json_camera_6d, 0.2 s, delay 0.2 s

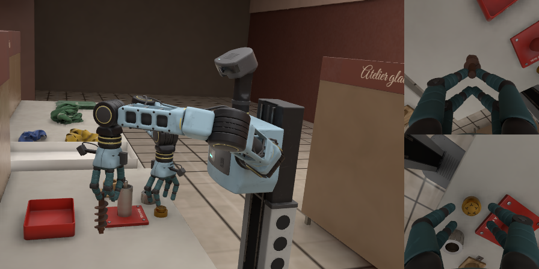R -138 216 1365, -8 97 22, -61 13 -79, 56, tips 19 -36 131, 19 36 131, -19 36 131, -19 -36 131. L -249 160 1058, -8 97 21, 26 -19 95, 8, tips 18 13 131, 19 -12 131, -19 -4 130, -19 7 130. Base. Camera 580, 8 -97 -22
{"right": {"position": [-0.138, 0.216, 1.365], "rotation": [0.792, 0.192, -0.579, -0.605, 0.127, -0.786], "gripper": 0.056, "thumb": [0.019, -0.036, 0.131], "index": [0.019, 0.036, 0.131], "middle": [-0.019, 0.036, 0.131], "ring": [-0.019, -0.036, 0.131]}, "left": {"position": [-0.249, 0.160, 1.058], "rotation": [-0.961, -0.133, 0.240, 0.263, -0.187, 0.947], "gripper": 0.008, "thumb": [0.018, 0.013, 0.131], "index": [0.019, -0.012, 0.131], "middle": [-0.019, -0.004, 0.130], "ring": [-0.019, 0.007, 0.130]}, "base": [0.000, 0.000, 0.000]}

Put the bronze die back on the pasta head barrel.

{"right": {"position": [-0.140, 0.241, 1.372], "rotation": [0.792, 0.191, -0.579, -0.605, 0.127, -0.786], "gripper": 0.056, "thumb": [0.019, -0.036, 0.131], "index": [0.019, 0.037, 0.131], "middle": [-0.019, 0.036, 0.131], "ring": [-0.019, -0.036, 0.131]}, "left": {"position": [-0.249, 0.159, 1.058], "rotation": [-0.961, -0.134, 0.240, 0.262, -0.185, 0.947], "gripper": 0.000, "thumb": [0.018, 0.001, 0.127], "index": [0.019, 0.010, 0.120], "middle": [-0.019, 0.014, 0.121], "ring": [-0.019, -0.011, 0.121]}, "base": [0.000, 0.000, 0.000]}
